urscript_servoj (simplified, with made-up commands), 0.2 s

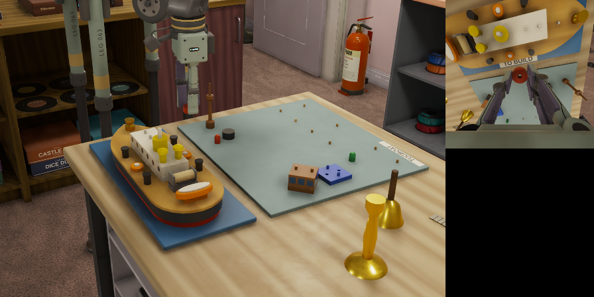R joints -34 109 84 102 70 92 37, 685 -162 163, -1 0 -100, -96 27 1, 28. Torso joints 584. Base. Camera 1593 -656 587, -75 47 -46, 53 85 0
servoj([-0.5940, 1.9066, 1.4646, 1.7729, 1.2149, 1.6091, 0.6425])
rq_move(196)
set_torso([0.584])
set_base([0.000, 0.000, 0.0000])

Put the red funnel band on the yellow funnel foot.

servoj([-0.4488, 1.9292, 1.4923, 1.6567, 1.2088, 1.6167, 0.5629])
rq_move(214)
set_base([0.000, 0.000, -0.0003])
